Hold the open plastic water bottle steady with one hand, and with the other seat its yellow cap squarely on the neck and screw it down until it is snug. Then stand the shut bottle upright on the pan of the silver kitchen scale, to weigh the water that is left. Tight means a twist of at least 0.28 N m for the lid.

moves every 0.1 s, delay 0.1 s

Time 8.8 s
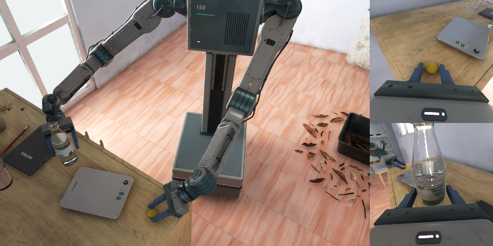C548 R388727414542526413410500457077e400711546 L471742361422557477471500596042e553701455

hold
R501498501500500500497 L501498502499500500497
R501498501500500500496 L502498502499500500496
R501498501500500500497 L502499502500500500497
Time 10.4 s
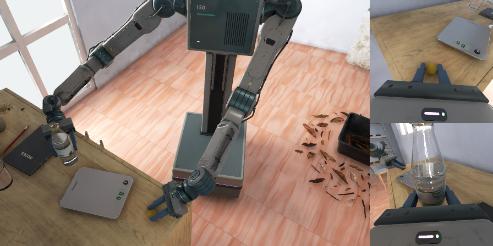C548 R389726413542526413410500457062e400711545 L471741360422558477471500596031e553700455

R533474490500494500500 L511477500
R544473485499493500500 L515472499
R554477480499491500500 L520468498
R560481477499491500500 L524466497
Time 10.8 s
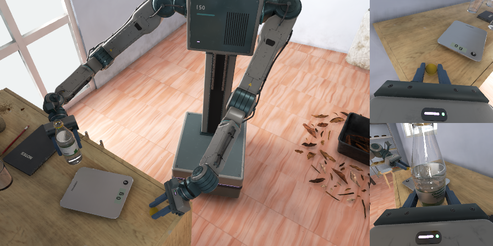C548 R398720410547526416412500452062e401712542 L473735360422558477471500596031e554702456

R563485475500491500500 L528465497
R564488475500491500500 L530464497
R564490475500491500500 L532465497
R564492475500491500500 L532465497
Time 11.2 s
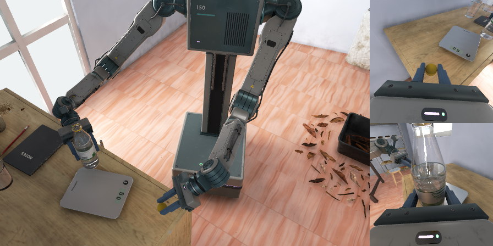C548 R417715402555526421418500443062e410720532 L482725359422558476471500596031e557704456

R563494474500491500500 L532466497
R563496474499491500500 L533466497
R563498474499491500500 L532467497
R564499474499492500500 L533467497
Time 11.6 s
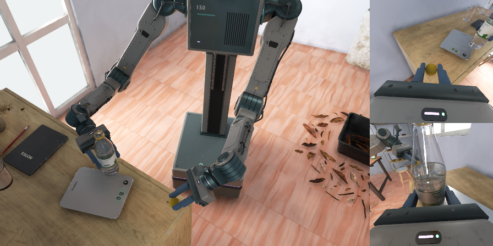C548 R438714393563526427424500435062e423726518 L492714357422558476471500596031e562705454

R563500474500492500500 L533466498
R563500474500492500500 L533466498500499500500
R563501474500493500500 L533466499
R563502474500493500500 L532466499
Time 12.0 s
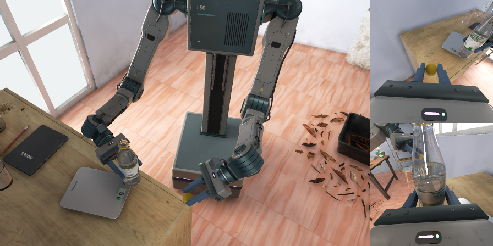C548 R459715385570526433431500428062e439730505 L502704356422558476471500596031e567705451

R563503474500493500500 L532466498
R563503474500493500500 L532466498500499501500
R562504474500493500500 L532466499
R562504474499494500500 L532466499
